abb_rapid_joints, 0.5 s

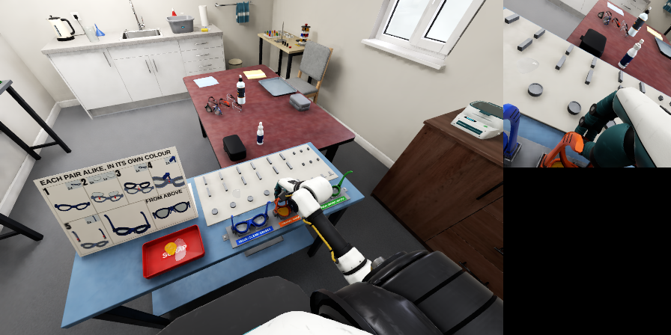R joints -9 26 112 25 -59 17, 423 -310 56, 8 18 -98, 100 -7 6, 0, tips 15 40 124, 24 54 125, 6 55 125, -10 43 56, -22 42 51. Torso joints 462. Base. Head -23 47. Camera 63 -35 714, 63 -26 -73, -39 -92 0
MoveAbsJ [-9.1,26.3,112.4,25.4,-59.1,17.4], vmax, fine, tool0;
g_MoveTo 0.0;
Set_thumb [14.7,40.0,123.9];
Set_index [23.8,54.4,124.9];
Set_middle [6.2,54.8,124.8];
Set_ring [-10.0,43.1,55.8];
Set_little [-21.7,41.6,51.2];
Set_torso [462.4];
Set_base [0.0,0.0,0.0];
Set_head [-22.9,47.1];

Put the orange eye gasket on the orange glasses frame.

MoveAbsJ [-15.4,28.6,115.1,26.3,-54.7,18.2], vmax, fine, tool0;
Set_thumb [17.7,61.2,115.1];
Set_index [21.0,44.2,120.9];
Set_middle [5.4,44.3,119.3];
Set_ring [-10.1,43.4,55.6];
Set_little [-21.0,40.7,52.0];
Set_base [0.0,0.1,0.0];
